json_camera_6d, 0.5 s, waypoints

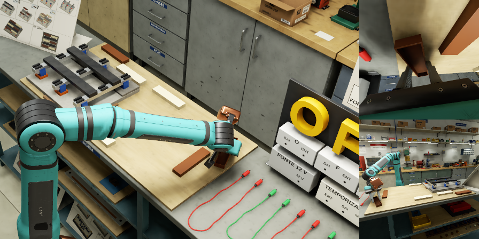R 166 107 1749, 18 25 95, -92 -29 25, 37. Camera 2119, 5 -75 -66
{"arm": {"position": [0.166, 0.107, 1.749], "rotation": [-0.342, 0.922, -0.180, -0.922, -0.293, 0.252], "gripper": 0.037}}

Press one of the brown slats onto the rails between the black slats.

{"arm": {"position": [0.148, 0.069, 1.729], "rotation": [-0.279, 0.902, -0.330, -0.956, -0.228, 0.184], "gripper": 0.027}}
